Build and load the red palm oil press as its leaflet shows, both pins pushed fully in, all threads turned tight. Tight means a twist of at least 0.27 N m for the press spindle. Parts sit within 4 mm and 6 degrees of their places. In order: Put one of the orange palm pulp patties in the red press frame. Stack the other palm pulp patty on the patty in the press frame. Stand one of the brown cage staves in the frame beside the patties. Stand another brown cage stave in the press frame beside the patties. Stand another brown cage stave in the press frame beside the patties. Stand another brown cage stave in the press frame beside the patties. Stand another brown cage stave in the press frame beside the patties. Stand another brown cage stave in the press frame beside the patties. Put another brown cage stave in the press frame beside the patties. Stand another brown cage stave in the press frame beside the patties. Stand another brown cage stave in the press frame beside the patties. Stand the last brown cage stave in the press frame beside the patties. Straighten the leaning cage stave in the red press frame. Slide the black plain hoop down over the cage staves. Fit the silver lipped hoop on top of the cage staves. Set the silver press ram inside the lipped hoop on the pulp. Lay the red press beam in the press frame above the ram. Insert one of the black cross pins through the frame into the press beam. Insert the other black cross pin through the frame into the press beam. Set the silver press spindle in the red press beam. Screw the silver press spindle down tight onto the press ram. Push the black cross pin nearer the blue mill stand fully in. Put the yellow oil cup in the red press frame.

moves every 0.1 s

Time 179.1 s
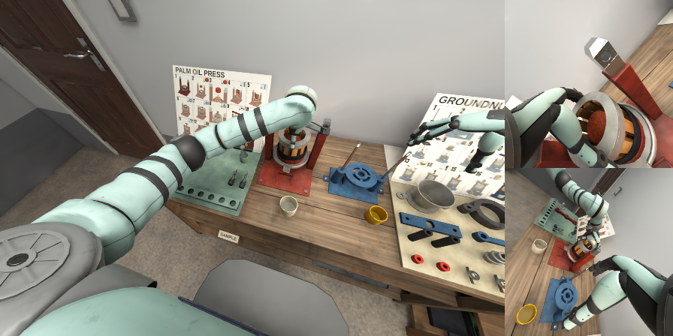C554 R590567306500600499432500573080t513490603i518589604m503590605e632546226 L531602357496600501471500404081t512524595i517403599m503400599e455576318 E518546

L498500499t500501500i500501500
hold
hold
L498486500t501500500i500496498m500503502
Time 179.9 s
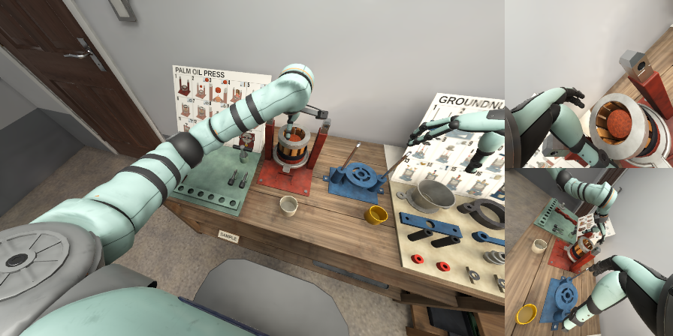C554 R590567306500600499432500573080t513490603i518589604m503590605e632546226 L524590360497600501476500403081t513524595i518398596m503412605e454574319 E518546

L455486514500492499500m500510501
L450492512500492500500m500512500
L448499509500492500500m500512500
L448505505500492500500m500512500
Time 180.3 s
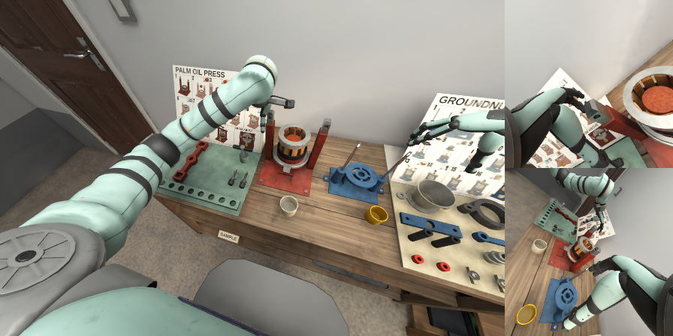C554 R590567306500600499432500573080t513490603i518589604m503590605e633546226 L505588364498600501487501401081t513524595i518398596m503424605e438575319 E518546

L448509500499493500500t500499500
L448512497499493500500t500488506i500508504m500501500
L448513495500493500500t500498501i500502502m500502500
L449514494500493500500t500495504i500507505m500504500
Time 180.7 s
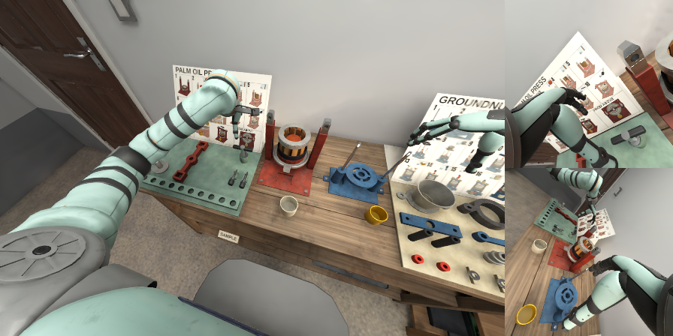C554 R591567306500600499432500573080t513490603i518589604m503590605e633546226 L480594363499600501499501400081t513519598i517402599m503431605e419579312 E518546

L449515494499492501500t500493505i500509506
L449515494499492501500t500491505i500513506e464506476
L450514494499493500500t500491504i500515504
L450514493500493500500t500489503i500511502
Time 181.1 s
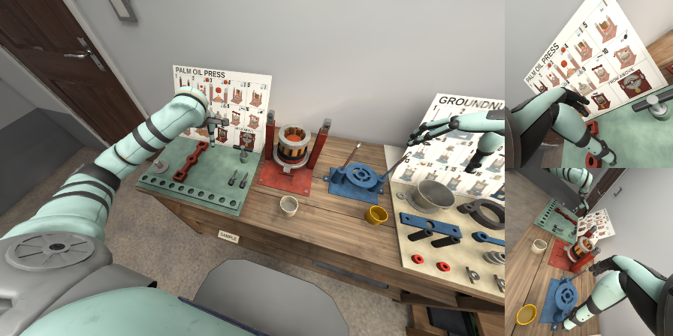C554 R591567306500600499432500573080t513490603i518589604m503590605e633546226 L458601361499600500510500401072t512511603i517417605m503435605e402581301 E518546

L450514493500493500500t500488502i500509501
L450515494499493500500t500490501i500511500
L450514494500493500500t500489500i500511500
L450514493500493500500t500490500i500510500e476498469
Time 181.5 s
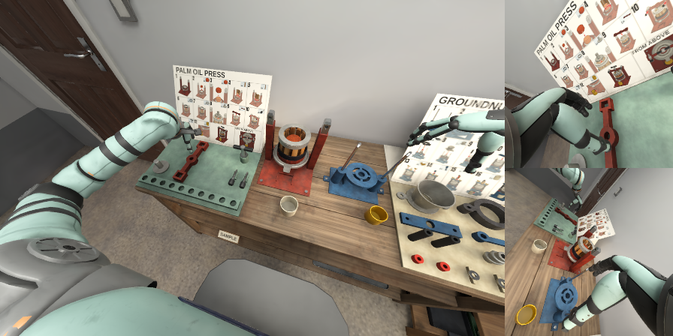C554 R591567306500600499432500573080t513490603i518589604m503590605e633546227 L435608358500600500521500402052t513497605i517429606m503435605e387579287 E518546

L450514493500493500500t500490500i500504500
L450514493500493500500t500491500i500504500
L451514493500492500500i500506499m500503499
L451514493500492500500t501481497i500516497m500508498
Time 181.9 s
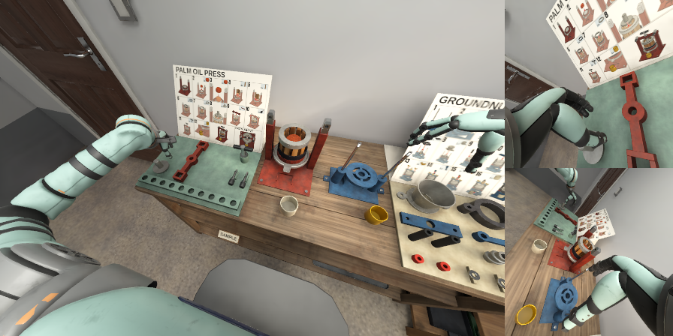C554 R591567306500600499432500573080t513490603i518589604m503590605e633546227 L413615355501600499532499405038t513487605i517436605m503436605e379577273 E518546

L452514494500493501500t500498500i500501500m501500500
L460511494500494501500t500501500m500498501
L470508495500496500500
L484504497500498500500m500498500
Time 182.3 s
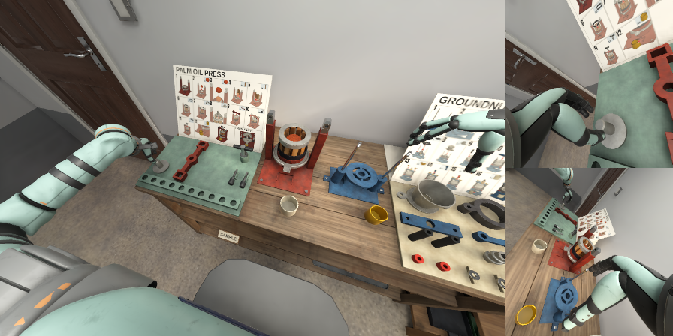C554 R591567307500600499432500573080t513490603i518589604m503590605e633546227 L397620353501600499539499408036t513485605i517436605m503436605e375576263 E518546

Lm500499500
hold
hold
hold
hold
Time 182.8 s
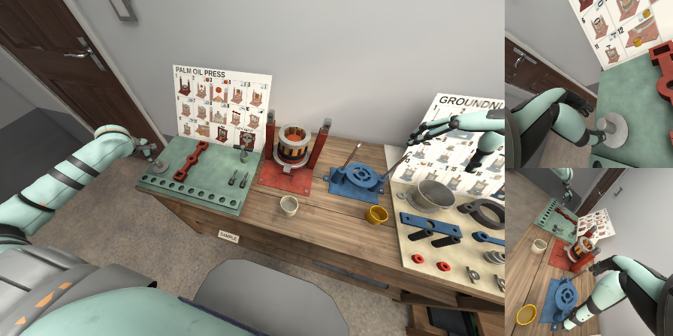C554 R591567306500600499432500573080t513490603i518589604m503590605e633546227 L397620353500600499539499408037t513485605i517435605m504435605e375576263 E518546

hold
hold
L501498499
hold
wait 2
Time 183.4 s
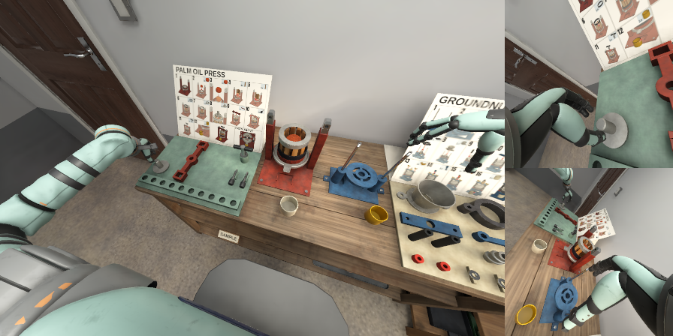C554 R591567306500600499432500573080t513490603i518589604m503590605e633546227 L397620353500600499539499408037t513485605i517435605m504435605e375576263 E518546

L501499499500507500500
L501499499500514500500
L500498499501520500500
L500498499501524500500
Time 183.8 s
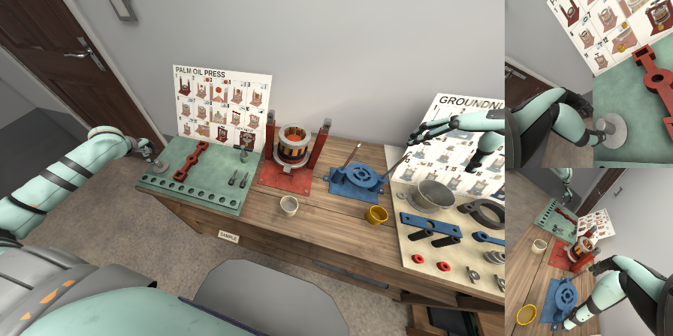C554 R591567306500600499432500573080t513490603i518589604m503590605e633546227 L398620353500600500515500401037t513486605i517435605m504435605e374574261 E518546

L500499498500526500500
L500498498500526500500e498495498
L500498499500526500500
L500499499501527500500
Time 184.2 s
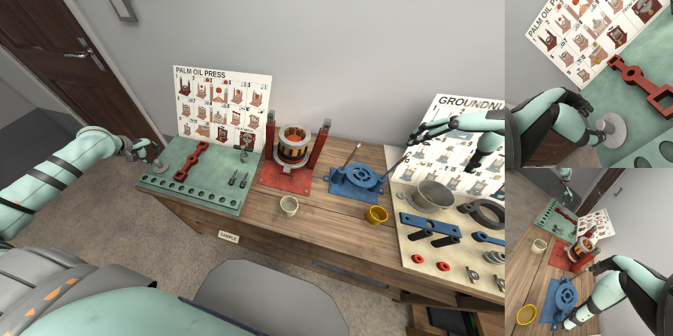C554 R591567307500600499432500573080t513490603i518589604m503590605e633546227 L398621353500600500475500403037t513486605i517435605m504435605e373572260 E518546

L500499499501527500500
L501498499500525500500
L501498498500521500500
L500498498500515500500
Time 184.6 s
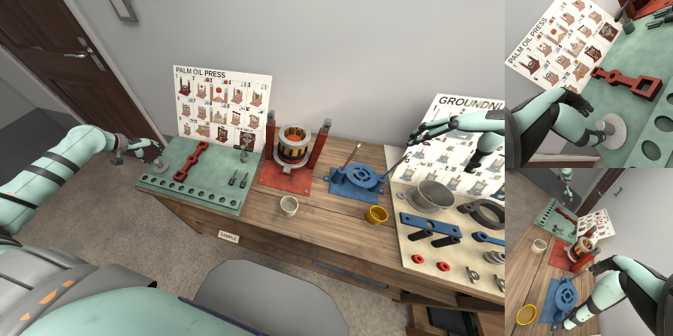C554 R591567307500600499432500573080t513490603i518589604m503590605e633546227 L398621352500600500443500418037t513486605i517435605m504435605e373572262 E518546

L500499499500508500500
hold
hold
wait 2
L500507498t500497500i500502500m500501500
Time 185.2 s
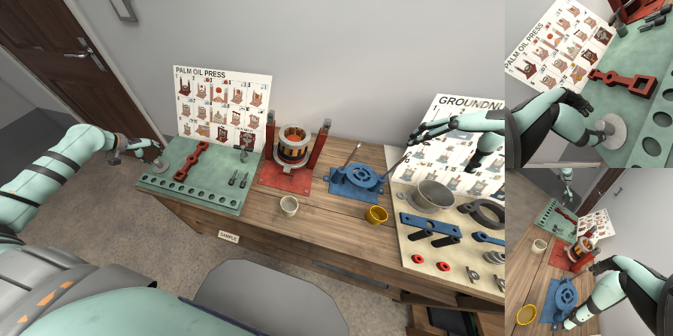C554 R591567307500600499432500573080t513490603i518589604m503590605e633546227 L398621353500600500440500420037t513486605i517435605m504435605e374573263 E518546

L500515498t501492499i500505500m500503500
L499517499t500497500i500502500m500501500
L500515499500500500500t500501500m500501500
L500508499t500503500
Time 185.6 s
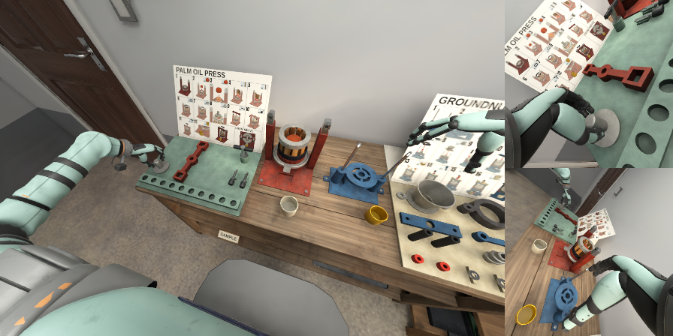C554 R591567307500600499432500573080t513490603i518589604m503590605e633546227 L398628352500600500440500420030t513481604i517439605m504437605e375577263 E518546

Lt500502500
hold
Lt500497500i500503500m500503500
Lt500495500i500505500m500505500
Li500505500m500505500
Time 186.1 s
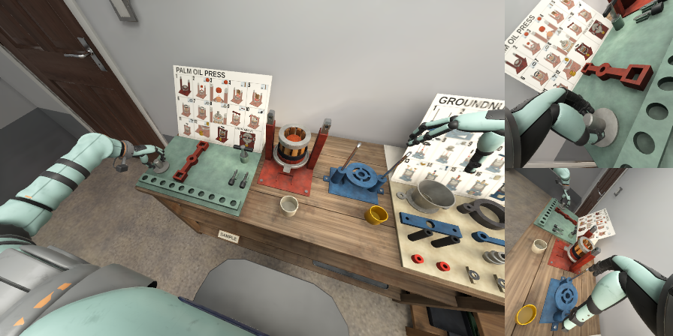C554 R591567307500600499432500573080t513490603i518589604m503590605e633546227 L398629352500600500440500420029t513481604i517440605m504440605e376578263 E518546

Lt500496500i500506500m500505500
Lt500496500i500506500m500505500
Lt500496500i500506500m500505500
Lt500496500i500506500m500505500
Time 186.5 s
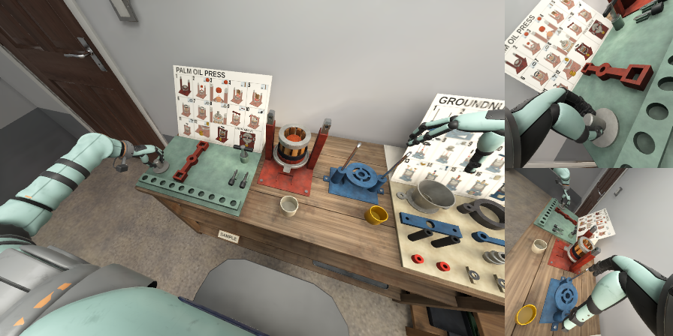C554 R591567307500600499432500573080t513490603i518589604m503590605e633546227 L398629352500600500440500420018t513477604i517446606m504445605e376578263 E518546

Lt500501500i500500499m500505500
Lt500497499i500504499m500501499
Lt501489496i500508497m500502498
Lt501482494i500511496m500504497
Lt501486496i500508497m500503498
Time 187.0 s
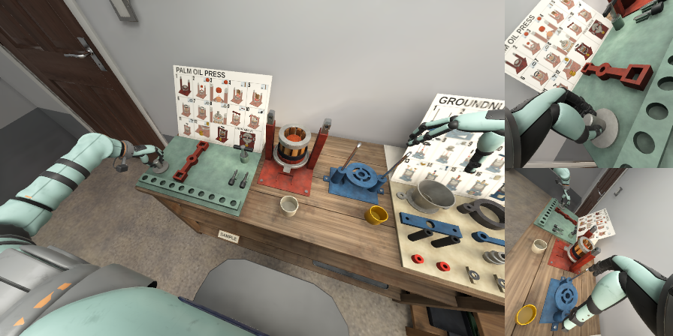C554 R591567307500600499432500573080t513490603i518589604m503590605e633546227 L398629352500600500440500420015t513476604i518449605m503447605e376578263 E518546

L500496499i499509498m500504499
L500487499i499508498
L502476499
L507471498
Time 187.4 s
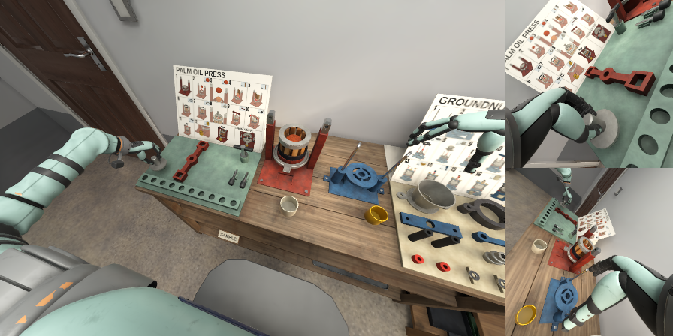C554 R591567307500600499432500573080t513490603i518589604m503590605e633546227 L398623352500600500440500420015t513475604i518448606m503447605e374574263 E518546

L515470498t501486496i499510496m501505498
L529473497t502484495i499511496m501506498e497487505
L542475496t502482494i499512495e499489508
L548478495
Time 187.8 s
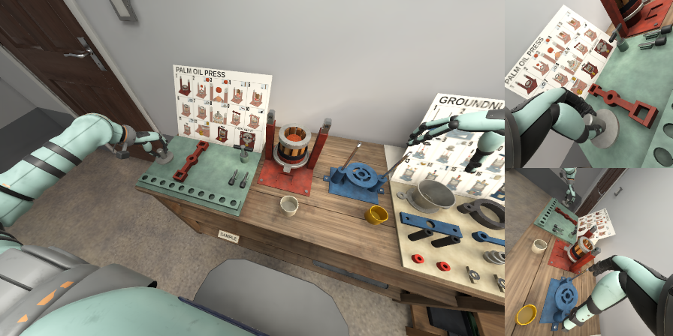C554 R591567307500600499432500573080t513490603i518589604m503590605e633546227 L413612351499600500440500420014t513475604i517449605m504447605e373568265 E518546

L550481494m500506497
L551483494
L551484494
L552484495e511499527
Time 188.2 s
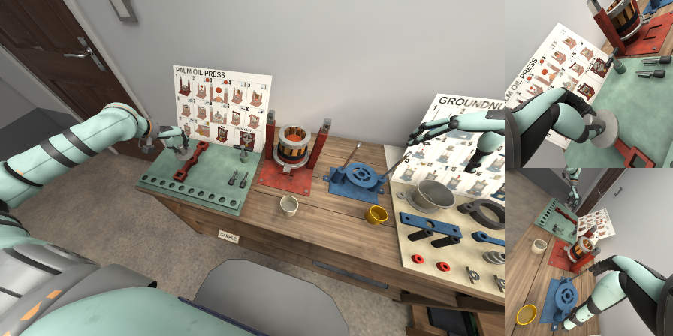C554 R591567307500600499432500573080t513490603i518589604m503590605e633546227 L436605349499600500440499420014t513475604i517449605m503448605e374562273 E518546

L552484495e515505530
L552484495e518506532
L552485494e523509534
L552484494e527511536
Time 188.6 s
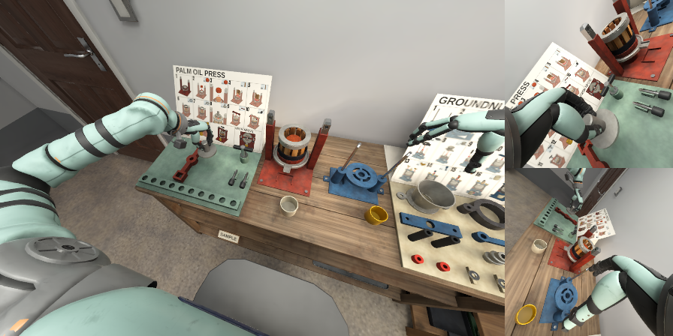C554 R591567307500600499432500573080t513490603i518589604m503590605e633546227 L459599348499600500440499420014t513475604i517449605m503448605e382565287 E518546

L552484495e532511537
L552485495
L552485494
L552485494
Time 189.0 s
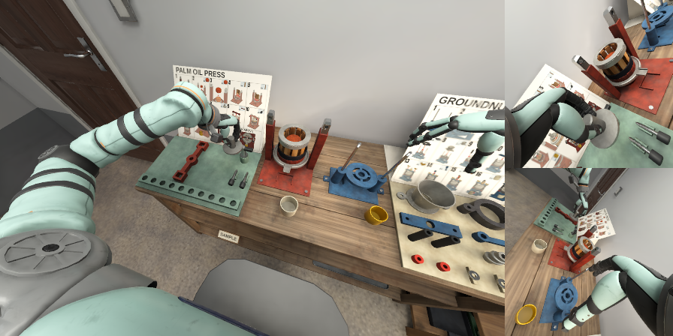C554 R591567306500600499432500573080t513490603i518589604m503590605e633546227 L482593346499600500440499420014t513475604i517449605m503448605e397568304 E518546

L551484495
L551485496
L551487498e551501524
L551488501e552501519
